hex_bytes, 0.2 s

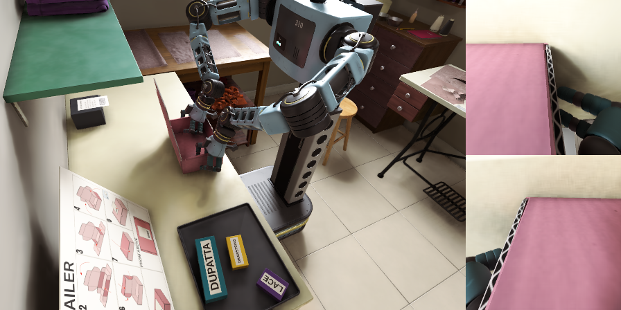R -146 710 836, -50 85 -16, 38 5 -92, 30, tips 19 -24 109, 19 23 107, -19 24 109, -19 -23 109. L -61 707 637, -45 87 -22, 38 -3 -92, 31, tips 19 24 109, 19 -24 109, -19 -24 109, -19 24 109. Base. Camera 1517, 5 71 71, 100 -7 0

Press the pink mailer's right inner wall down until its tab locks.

7EB8117DF8037F7807B42800800800800812816800800800800800800800800800800800800B8B800800800800800800800800800800800800800800800
